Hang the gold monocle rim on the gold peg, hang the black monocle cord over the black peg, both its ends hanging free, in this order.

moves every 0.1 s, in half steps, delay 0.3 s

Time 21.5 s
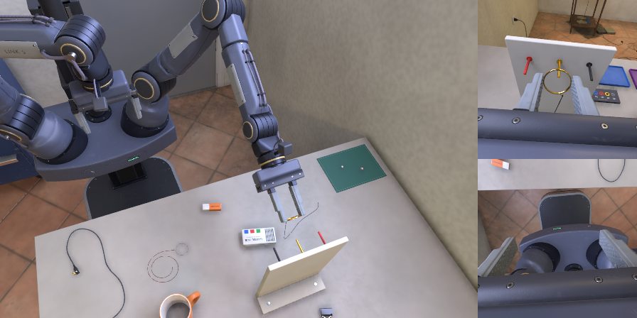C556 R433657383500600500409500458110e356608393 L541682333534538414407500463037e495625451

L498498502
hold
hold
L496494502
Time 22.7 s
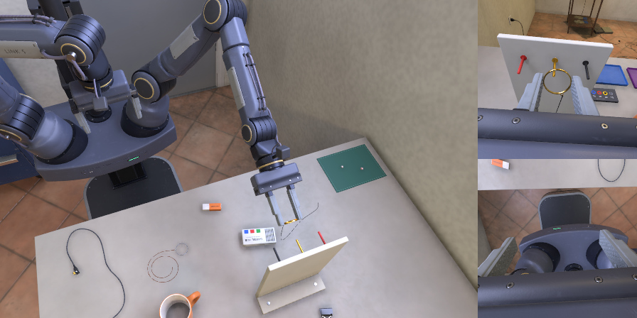C556 R433657383500600500409500458110e356608393 L540683332533537413407500464037e496626449

hold
L503512494
L507528485
L512534475
L515532471
L513520467
L513508467
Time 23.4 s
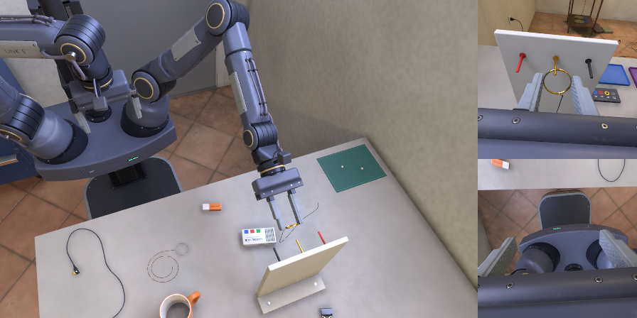C556 R433657383500600500409500458110e356608393 L541687330533537413407500464037e498628447

L509502467
L509506473
L504510480
L503510490
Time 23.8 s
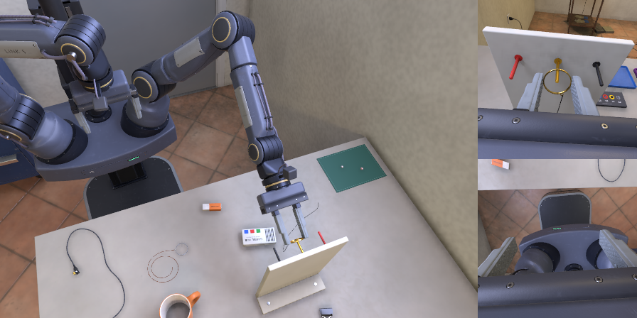C556 R433657383500600500409500458110e356608393 L545691323533537413407500464037e502633441

L500506496
hold
hold
hold
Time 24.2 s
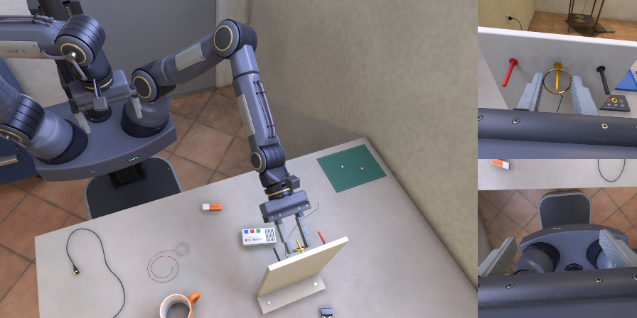C556 R433657383500600500409500458110e356608393 L546693319533538413407500464037e503635436

hold
hold
L498498502500500500511
hold
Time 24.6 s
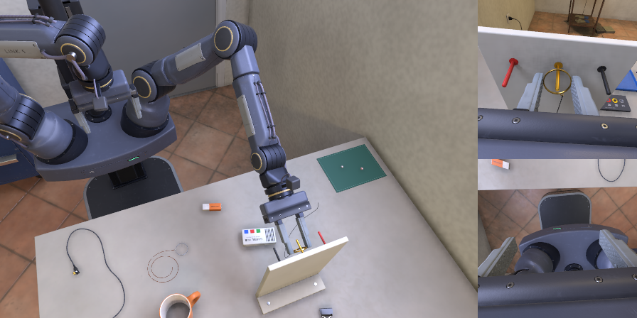C556 R433657383500600500409500458110e356608393 L546693319533537413407500464037e504636436

hold
hold
hold
hold
hold
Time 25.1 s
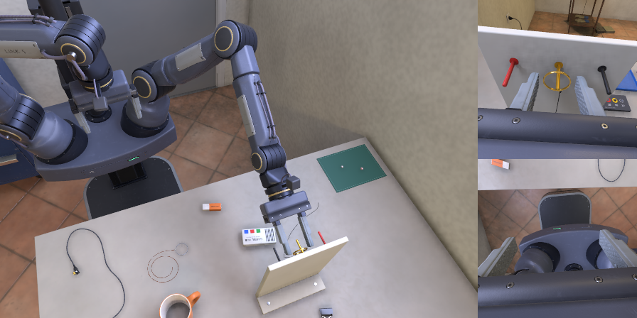C556 R433657383500600500409500458110e356608393 L546693319533538413407500464048e504636436

hold
hold
hold
hold
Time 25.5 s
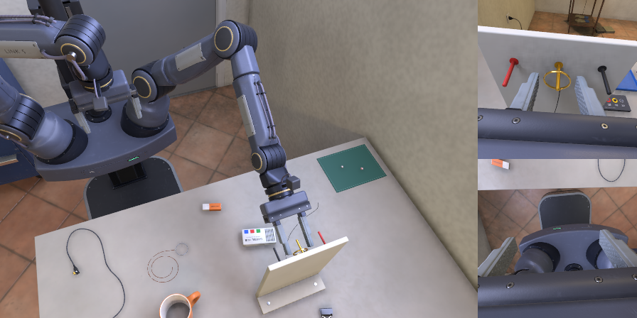C556 R433657383500600500409500458110e356608393 L546693319533538413407500464048e504636436

hold
hold
hold
hold
